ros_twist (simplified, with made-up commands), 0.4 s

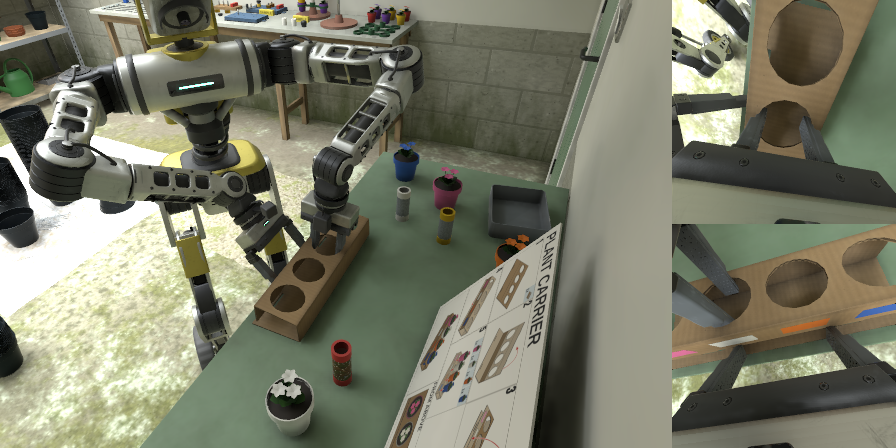R 402 91 23, 47 42 -78, 67 -74 0, 110. L 410 174 48, -8 -8 -99, 74 67 -11, 46. Base. Camera 1078 -55 664, -74 28 -62, 38 93 -3

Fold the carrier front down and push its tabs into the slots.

right_twist: {linear: {x: 0.001, y: 0.003, z: -0.008}, angular: {x: 0.00, y: 0.00, z: 0.00}}
right_gripper: {position: 0.110}
left_twist: {linear: {x: 0.003, y: 0.002, z: -0.011}, angular: {x: 0.15, y: -0.16, z: 0.01}}
left_gripper: {position: 0.052}
cmd_vel: {linear: {x: 0.000, y: 0.000}, angular: {z: 0.000}}
